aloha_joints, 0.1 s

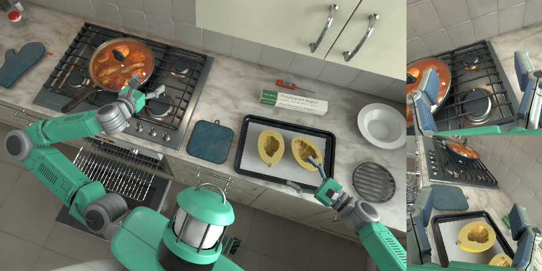R joints 145 53 27 120 44 -36 46, 464 -164 1205, 21 97 -14, 97 -19 18, 92. L joints 125 88 86 141 54 73 62, 456 426 1261, 93 11 -35, 11 -99 -1, 92. Torso joints 348. Base. Camera 97 -21 2067, 33 20 -92, 53 -85 0
[2.185, 1.538, 1.497, 2.463, 0.950, 1.277, 1.080, 0.79, 2.524, 0.928, 0.475, 2.091, 0.776, -0.628, 0.796, 0.79, 0.348, 0.000, 0.000, 0.000]

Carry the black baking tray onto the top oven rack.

[2.174, 1.359, 1.472, 2.469, 0.988, 1.402, 1.261, 0.66, 2.542, 0.944, 0.427, 2.074, 0.790, -0.558, 0.821, 0.66, 0.348, 0.000, 0.000, 0.000]
